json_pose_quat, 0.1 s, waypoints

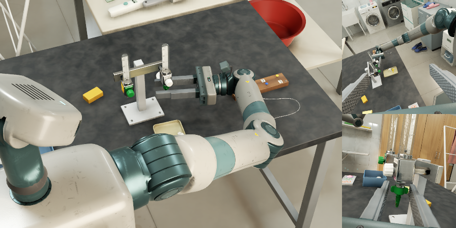R 589 -471 140, 34 94 0, 94 -34 0, 42. L 468 60 584, -21 -83 -51, -95 31 -11, 128. Camera -565 27 1329, 63 -29 -72, -43 -90 -1
{"right": {"position": [0.589, -0.471, 0.140], "rotation": [0.406, -0.579, -0.404, -0.580], "gripper": 0.042}, "left": {"position": [0.468, 0.060, 0.584], "rotation": [0.369, 0.491, -0.719, 0.326], "gripper": 0.128}}

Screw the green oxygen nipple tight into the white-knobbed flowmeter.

{"right": {"position": [0.593, -0.474, 0.140], "rotation": [0.362, -0.607, -0.363, -0.608]}, "left": {"position": [0.468, 0.061, 0.583], "rotation": [0.369, 0.491, -0.719, 0.327]}}
